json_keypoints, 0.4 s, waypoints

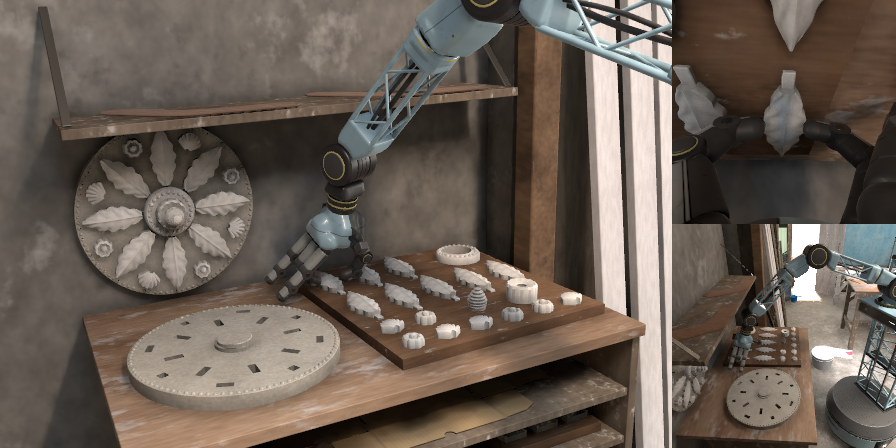R 943 -212 30, 29 -8 -95, 41 91 5, 42, tips 0 -33 158, 30 121 160, 0 31 161, -30 121 160. Base. Camera 36 867 541, 61 -75 -27, -78 -62 -5
{"arm": {"points": [908.4, -202.4, 145.0, 930.3, -240.1, 29.0, 955.4, -184.0, 31.8], "thumb": [0.0, -33.4, 158.0], "index": [30.3, 120.9, 160.5], "middle": [0.0, 31.4, 160.6], "ring": [-30.3, 120.9, 160.5]}, "base": [0.0, 0.0, 0.000]}

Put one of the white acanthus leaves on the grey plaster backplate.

{"arm": {"points": [908.3, -203.1, 157.2, 933.4, -233.5, 41.5, 952.4, -191.0, 43.8], "thumb": [0.0, -25.4, 155.2], "index": [30.3, 109.5, 168.9], "middle": [0.0, 19.3, 155.6], "ring": [-30.3, 109.5, 168.9]}, "base": [0.1, 0.0, 0.000]}
